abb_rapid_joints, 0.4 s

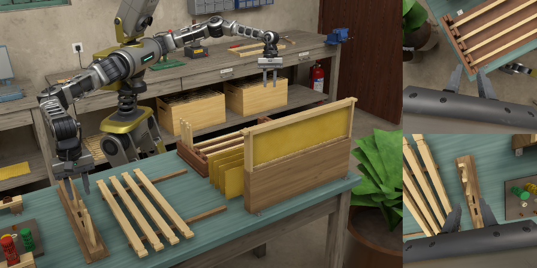R joints 120 98 -114 59 -97 93 0, 242 -715 187, 0 0 -100, -63 -78 0, 36. L joints 108 28 -125 51 -45 73 113, 602 222 240, 6 -29 -96, -98 -17 0, 30. Torso joints 450. Base. Camera 965 -1463 801, -36 83 -42, 93 37 -6
T_ROB_R: MoveAbsJ [119.7,98.5,-113.6,58.7,-96.5,93.0,0.1], vmax, fine, tool0;
T_ROB_R: g_MoveTo 36.3;
T_ROB_L: MoveAbsJ [108.0,27.7,-124.8,51.4,-45.0,73.2,112.8], vmax, fine, tool0;
T_ROB_L: g_MoveTo 30.3;
Set_torso [450.0];
Set_base [0.0,0.0,0.0];

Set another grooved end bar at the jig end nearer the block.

T_ROB_R: MoveAbsJ [118.6,98.2,-115.4,58.5,-95.1,90.5,0.3], vmax, fine, tool0;
T_ROB_L: MoveAbsJ [108.0,27.6,-124.8,51.4,-45.0,73.3,112.8], vmax, fine, tool0;
